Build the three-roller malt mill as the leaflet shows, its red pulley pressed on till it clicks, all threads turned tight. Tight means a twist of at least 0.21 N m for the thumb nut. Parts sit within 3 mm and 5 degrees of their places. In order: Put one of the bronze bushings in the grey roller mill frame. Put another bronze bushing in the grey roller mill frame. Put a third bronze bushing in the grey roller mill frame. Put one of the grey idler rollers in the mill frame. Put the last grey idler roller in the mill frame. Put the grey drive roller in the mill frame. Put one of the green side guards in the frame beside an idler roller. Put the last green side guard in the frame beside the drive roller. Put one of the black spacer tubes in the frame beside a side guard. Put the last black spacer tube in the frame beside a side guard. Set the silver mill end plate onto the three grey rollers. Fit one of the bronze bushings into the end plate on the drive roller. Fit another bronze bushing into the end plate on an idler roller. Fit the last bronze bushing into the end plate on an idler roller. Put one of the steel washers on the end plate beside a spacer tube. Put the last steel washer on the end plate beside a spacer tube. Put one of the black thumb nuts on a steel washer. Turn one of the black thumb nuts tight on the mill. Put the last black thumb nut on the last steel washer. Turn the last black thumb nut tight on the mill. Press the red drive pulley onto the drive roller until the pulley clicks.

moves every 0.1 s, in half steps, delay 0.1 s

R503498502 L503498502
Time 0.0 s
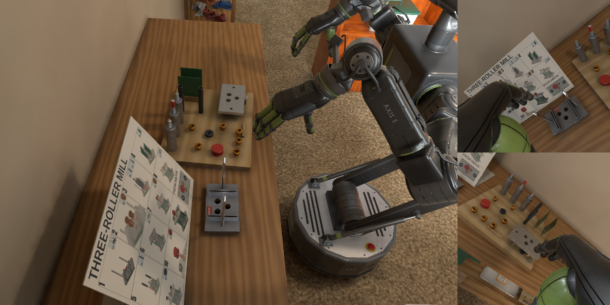C548 R570638482500600500400500500096t515488623i521606624m504606625r487607622l472604602e594594559 L533626382500600500600500500096t515512623i521394624m504394625r487393622l472396602e606626349

R503494502 L503492502
R502482501e500484500 L502480501e500484500
R502468501e498468499 L502466501e500468500
R503456502e500458500 L502454504e500458500
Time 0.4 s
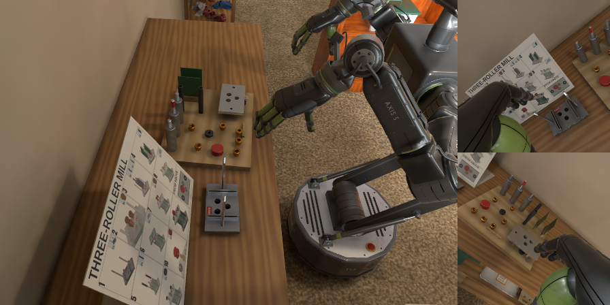C548 R570636482501600500400501500096t515488623i521606624m504606625r487607622l472604602e594592559 L533623382500600500600500500096t515512623i521394624m504394625r487393622l472396602e606624349

R502448504e502456501 L503448502e498454503
R500448503e500456500 L503448502e498456503
R503454502e498458499 L503454502e499458502
R503458502e498458499 L500456503e500458500
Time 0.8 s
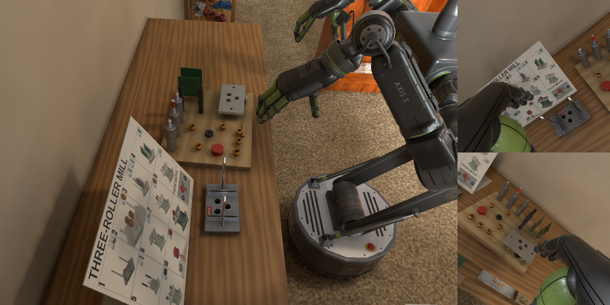C548 R570625482500600500400500500096t515488623i521606624m504606625r487607622l472604602e594583559 L533613382500600500600500500096t515512623i521394624m504394625r487393622l472396602e605614350

R503456502e500458500 L502456501e500458500
R502456501e500458500 L503456502e500458500
R503458502e500460500 L503456502e500460500
R503460502e498462499 L503458502e500460500
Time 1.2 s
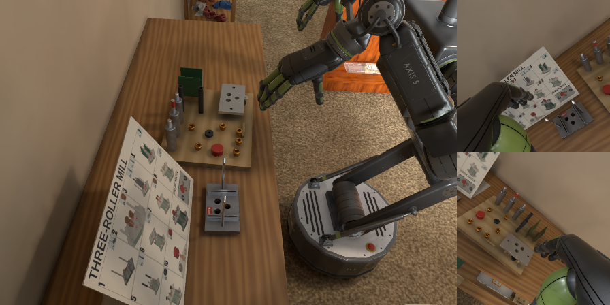C548 R570615482501600500400501500096t515488623i521606624m504606625r487607622l472604602e594573559 L533604382500600500600500500096t515512623i521394624m504394625r487393622l472396602e605605350

R503466502e497464500 L503464502e501464498
R502478501e497470500 L503476502e504472495
Re497486500
R503498502
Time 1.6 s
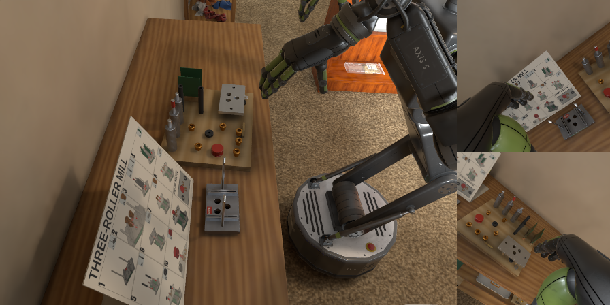C548 R570610482501600500400501500096t515488623i521606624m504606625r487607622l472604602e594565559 L533597382500600500600500500096t515512623i521394624m504394625r487393622l472396602e606597349

L503496502
hold
hold
B501501501
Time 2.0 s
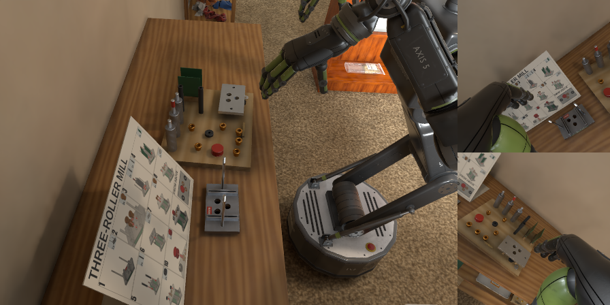C548 R570610482501600500400501500096t515488623i521606624m504606625r487607622l472604602e594565559 L533597382500600500600500500096t515512623i521394624m504394625r487393622l472396602e606597349

B503507503
B508517507
B513528511
R497498488 B517538515
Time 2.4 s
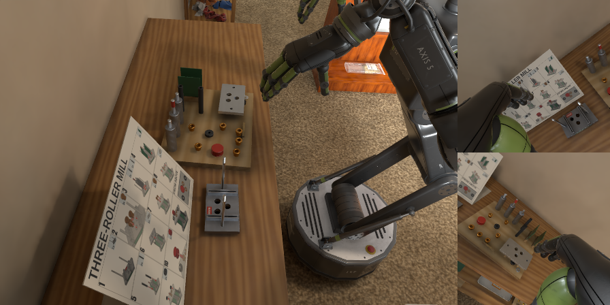C548 R568610478500600500400500499096t515488623i521606624m504606625r487607622l472604602e592565555 L532596377500600499600500502096t515512623i521394624m504394625r487393622l472396602e605597345

B520546518
B522551520
B523553522
B523553522
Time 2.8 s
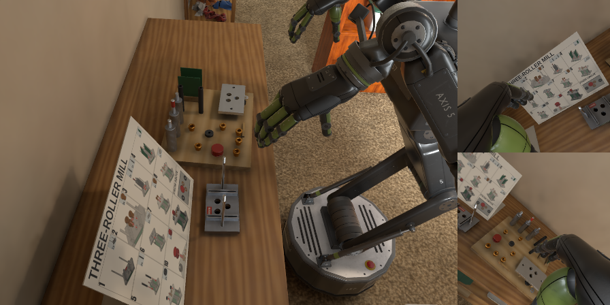C548 R558610449501600501400501493096t515488623i521606624m504606625r487607622l472604602e579565531 L528598347500600500600500508096t515512623i521394624m504394625r487393622l472396602e604597323

B522552521
B521548519
B518542517
B515534514
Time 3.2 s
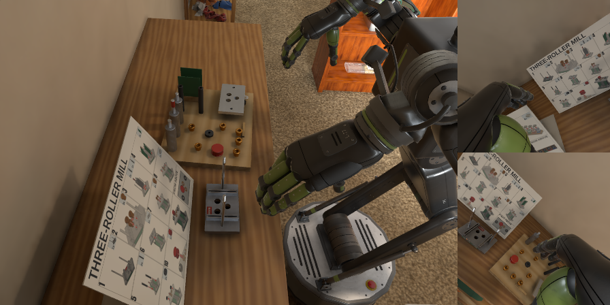C548 R550610421500600501401501487096t515488623i521606624m504606625r487607622l472604602e566565504 L527598317500600500599500514096t515512623i521394624m504394625r487393622l472396602e604597297

B511524510
B506513505
L503494512
hold
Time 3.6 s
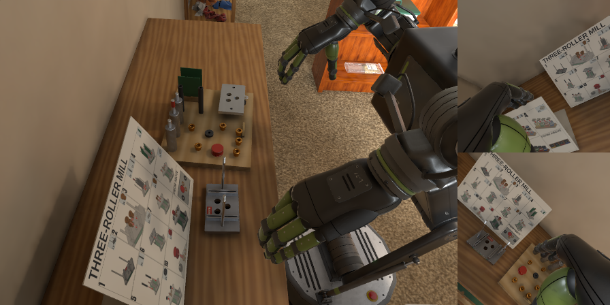C548 R547610409501600501401501484096t515488623i521606624m504606625r487607622l472604602e560565490 L527598304500600500599500516096t515512623i521394624m504394625r487393622l472396602e604597284

hold
hold
hold
hold
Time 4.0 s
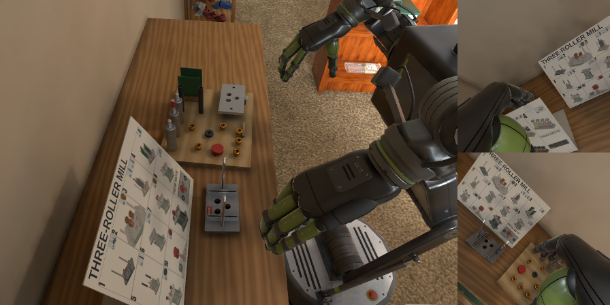C548 R548610410500600500401500484096t515488623i521606624m504606625r487607622l472604602e560565490 L527597306500600500599500516096t515512623i521394624m504394625r487393622l472396602e604597284

hold
hold
hold
R502498504 L502496504
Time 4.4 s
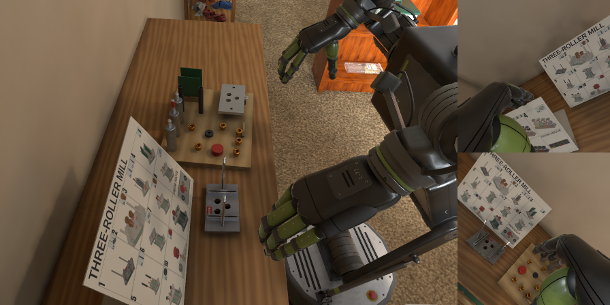C548 R548610409501600500401501484096t515488623i521606624m504606625r487607622l472604602e560565490 L527597305500600500599500516096t515512623i521394624m504394625r487393622l472396602e605597284

Ri501500500r500494501l500499500
Ri502500500m501500500r500467498l502482507
Rm502500500r502438474l505451500
Ri502500500m502500500r502445453l507438474 L503498502
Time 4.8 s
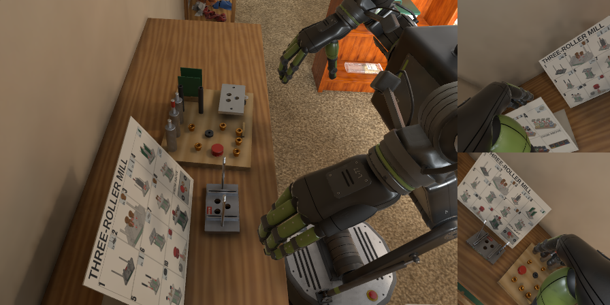C548 R547610409500600501401501484096t515488623i522605624m504606625r487585622l473594607e559565489 L527598305500600500599500516096t515512623i521394624m504394625r487393622l472396602e604597284

Rr503469452l505456455
Rl503484459
Rr500499491l500499480
Rr500500498
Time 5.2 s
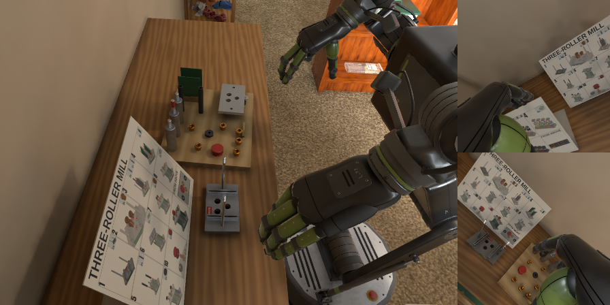C548 R548610410500600500401501484096t515488623i524605624m506606625r490539571l478538564e559565489 L527598305500600500599500516096t515512623i521394624m504394625r487393622l472396602e605597284

Rr501500498l501500498
R504502498497500498500
R508506493493500492500r500500498
R513512487488500486500r500500498l500501499
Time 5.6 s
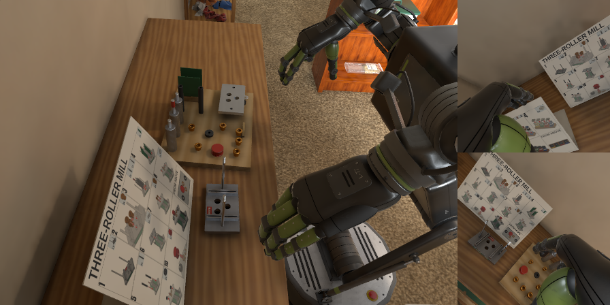C548 R548610409502600499401502484096t515488623i524605624m506606625r491539569l479538560e559565489 L527598305500600500599500516096t515512623i521394624m504394625r487393622l472396602e605597284

R516516479483502479500e490514503
R519518472476504472500e491516505
R525516464473504464500r500501499e486524505
R532514459469506458500e482532507
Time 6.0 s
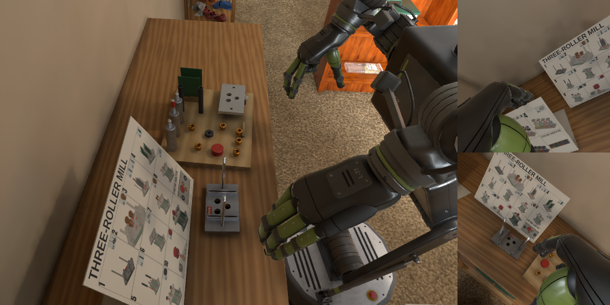C548 R552614402520597485403518485096t515488623i524605624m506606625r490539567l479539559e557568490 L527598305500600500599500516096t515512623i521394624m504394625r487393622l472396602e605597284

R533510455463510453500e481536508
R532500449459514445500e480542510
R529490446455518437500e480548510
R523478444453524433500e481550511
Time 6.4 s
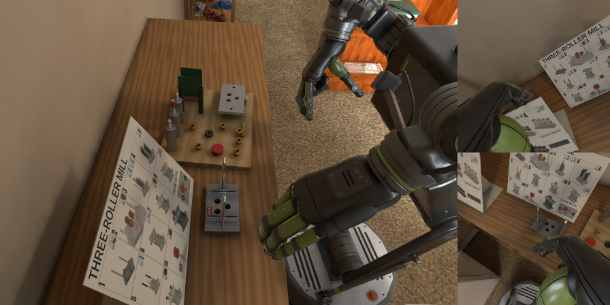C548 R561615390552574457415550483096t515488623i524605624m506606625r490540566l479539559e553576491 L527598305500600500599500516096t515512623i521394624m504394625r487393622l472396602e605597284

R510464445451530426500e483554512
R492452448449534420500e485558513
R469444455449540415500e486562515
R443440463449546410500e488566516
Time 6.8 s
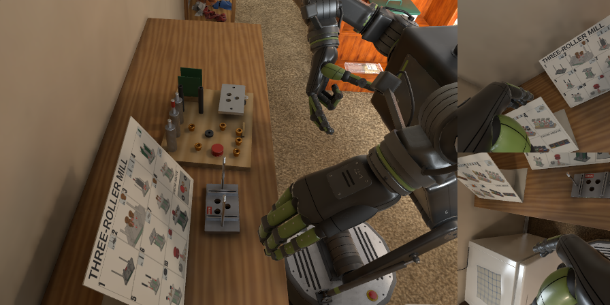C548 R561604376564517425450583475096t515488623i524605624m506606625r490540566l479539559e550587494 L527598305500600500599500516096t515512623i521394624m504394625r487393622l472396602e605597284

R413444478448550404500e492568517
R382456495450554401500e495572516
R357476515453558398500e499572517
R335502537454560396500e504572518
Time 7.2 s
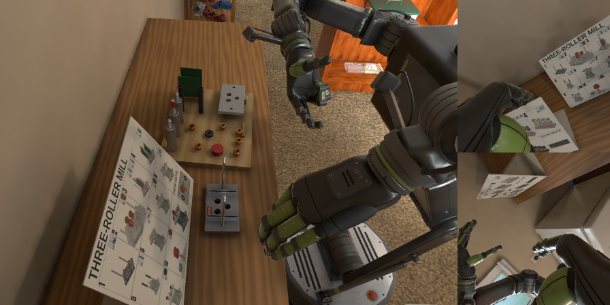C548 R538591371517453414502588452096t515488623i524605624m506606625r490540566l479539559e548601497 L527598305500600500599500516096t515512623i521394624m504394625r487393622l472396602e605597284

R323532558453564395500e506568515
R323556578454566393500
R332574595453566390500
R349576606447566388500e507528508
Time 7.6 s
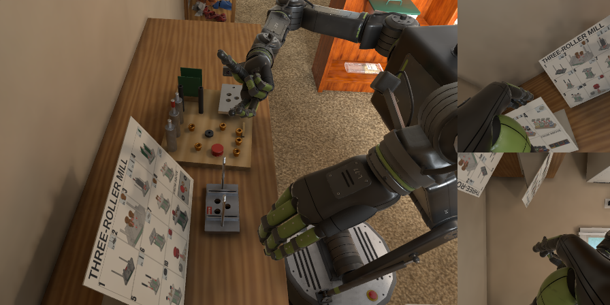C548 R496600385436448444529551419096t515488623i524605624m506606625r490540566l479539559e549615501 L527598305500600500599500516096t515512623i521394624m504394625r487393622l472396602e605597284

R375572606440564388500e502508501
R403562599435560394500e500500500
R430556590434558403500e496492495
R456554580433558410500e495486494
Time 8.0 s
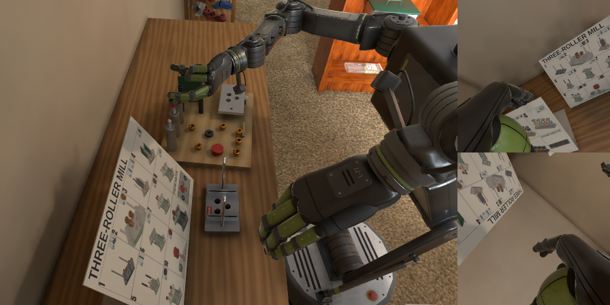C548 R468618409400508496503492400096t515488623i524605624m506606625r490540566l479539559e550619502 L527597305500600500599500516096t515512623i521394624m504394625r487393622l472396602e605597284

R476552570435558417500e495484494
R495554562440558423500e495482494
R508548552446556430500e495480494
R518544545452554438500e496486495
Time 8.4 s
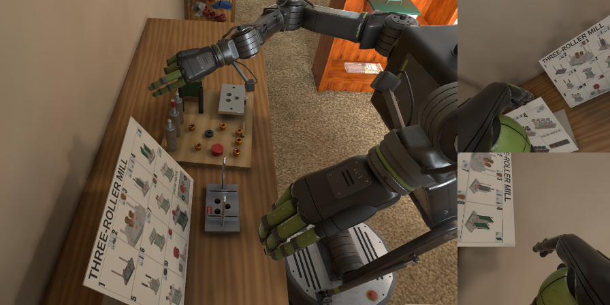C548 R465633424429568517447464423096t515488623i524605624m506606625r490540566l479539559e549615501 L527598305500600500599500516096t515512623i521394624m504394625r487393622l472396602e605597284

R526538538457550444500e496490495
R531532529464546449500e496488495
R532526525472542455500e495492491
R532518517477538462500e495492491
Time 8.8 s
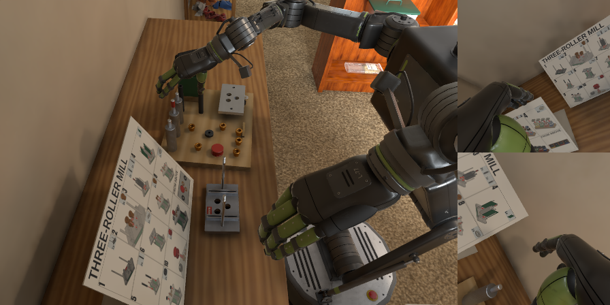C548 R472643431470595511411477460096t515488623i524605624m506606625r490540566l479539559e549613501 L527598305500600500599500516096t515512623i521394624m504394625r487393622l472396602e605597284

R530514513482532468500e496490495
R526510512485526473500e496492495
R521506509489520479500
R516502505493514487500
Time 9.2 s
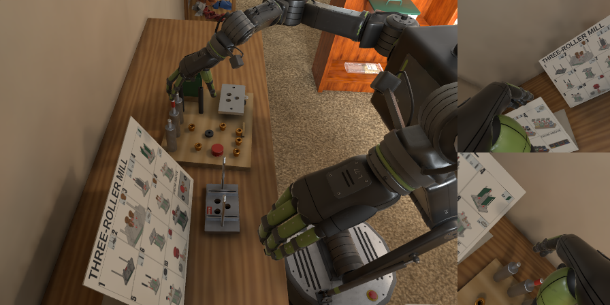C548 R478646434495600502401495484096t515488623i524605624m506606625r490540566l479539559e549611500 L527598305500600500599500516096t515512623i521394624m504394625r487393622l472396602e605597284

R510500503498508493500
hold
R503498502
hold
hold
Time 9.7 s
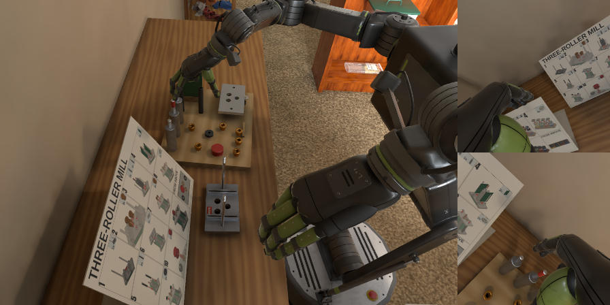C548 R480647434500600500401500489096t515488623i524605624m506606625r490540566l479539559e548611500 L527598305500600500599500516096t515512623i521394624m504394625r487393622l472396602e605597284

hold
R502498501
hold
R503496502
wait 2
R502498501498500499500
hold
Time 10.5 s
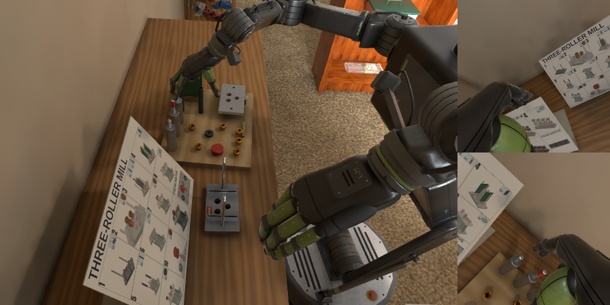C548 R480646434500600500401500489096t515488623i524605624m506606625r490540566l479539559e548611500 L527598305500600500599500516096t515512623i521394624m504394625r487393622l472396602e605597284

R502500501t500510501i500486501m500489500 L499496507500502503500
R503506502t500512501i500485501m500488500 L495492514504508511500
R503528502t500513501i500487500m500488500 L488496521508516516500
R503566502t500512500i500489500m500488500 L486510527510520520500
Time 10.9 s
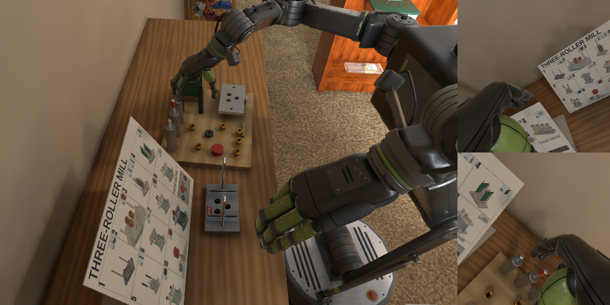C548 R480648434500600500401500489081t515498624i524592626m506596625r490540566l479539559e548611500 L525597307495600502599505512096t515512623i521394624m504394625r487393622l472396602e605598284

R502594501t500513500i500488500m500488500e505540504 L483522532510522523500
R502602501t500512500i500488500m500488500e504542501 L481528531510522526500
R500600503t500511500i500489500m500488500e504542498 L481532531510522526500
R503596502t500510500i500495500m500490500 L483534532512524524500
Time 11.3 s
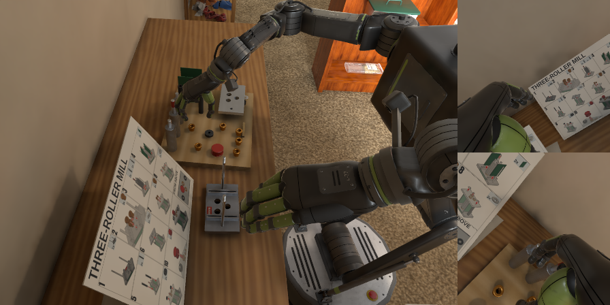C548 R480668434501600500401501489052t515512624i524578625m506582625r490540566l479539559e549619501 L520602314479597511597522496096t515512623i521394624m504394625r487393622l472396602e610604281

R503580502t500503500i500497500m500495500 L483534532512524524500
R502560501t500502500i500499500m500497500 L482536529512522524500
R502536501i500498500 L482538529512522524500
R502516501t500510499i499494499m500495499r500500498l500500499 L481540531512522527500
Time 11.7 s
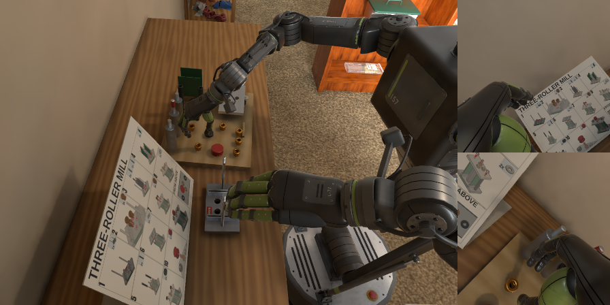C548 R480685434501600500401501489040t515518624i524573626m506574625r490540566l479539559e550627500 L515611321465590524590540482096t515512623i521394624m504394625r487393622l472396602e616612279

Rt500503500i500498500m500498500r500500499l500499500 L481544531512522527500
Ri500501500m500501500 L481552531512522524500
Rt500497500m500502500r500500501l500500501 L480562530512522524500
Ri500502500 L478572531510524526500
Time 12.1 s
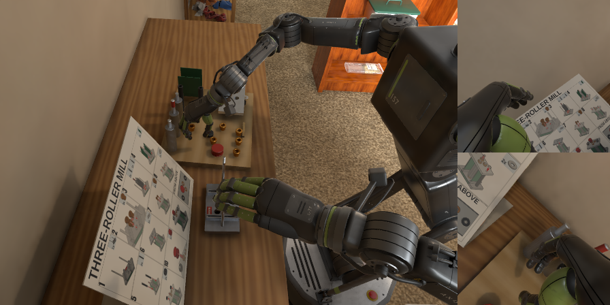C548 R481686434500600500401500489034t515522624i524571625m506572625r490540565l479539559e550628499 L510621328454580538576558471096t515512623i521394624m504394625r487393622l472396602e619619278

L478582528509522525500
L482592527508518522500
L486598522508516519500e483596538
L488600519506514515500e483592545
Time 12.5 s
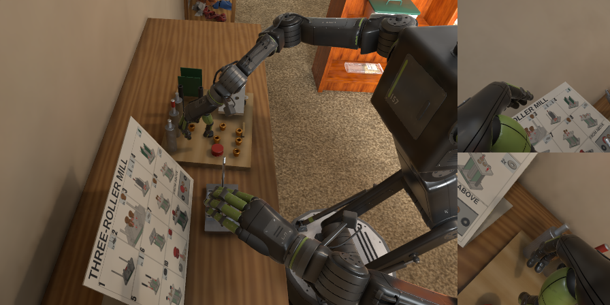C548 R480686434500600500401500489036t515521624i524573625m506573625r490540566l478539560e550628499 L505640334448568551560572466096t515512623i521394624m504394625r487393622l472396602e616635283

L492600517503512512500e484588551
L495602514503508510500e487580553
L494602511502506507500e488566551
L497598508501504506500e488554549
